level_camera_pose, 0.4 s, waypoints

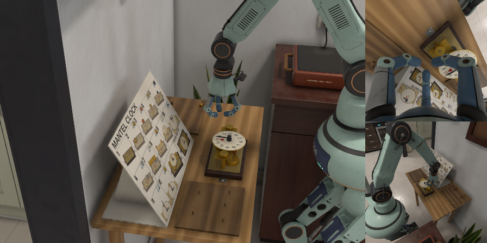R 128 899 1405, -1 100 -1, 12 -1 -99, 24, tips 0 -20 133, 17 10 133, -18 10 133. Base. Camera 1816, 0 55 83, 100 0 0
R532725601499600499512499401024t500500500i500500500m500500500 B500500500

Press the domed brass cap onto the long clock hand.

R522727641499600500513500401024
